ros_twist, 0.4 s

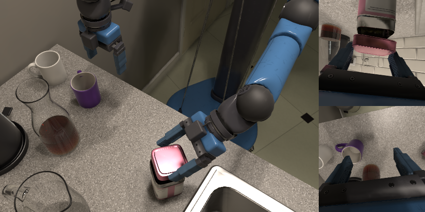R 621 -149 204, 0 0 -100, 0 100 0, 94. L 744 139 156, 66 -46 -59, 62 78 8, 81. Camera 977 279 745, -47 -34 -81, -57 82 -1

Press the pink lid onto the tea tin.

right_twist: {linear: {x: 0.000, y: 0.000, z: 0.000}, angular: {x: 0.00, y: 0.00, z: 0.00}}
right_gripper: {position: 0.094}
left_twist: {linear: {x: 0.004, y: -0.004, z: -0.024}, angular: {x: 0.01, y: 0.03, z: 0.00}}
left_gripper: {position: 0.071}
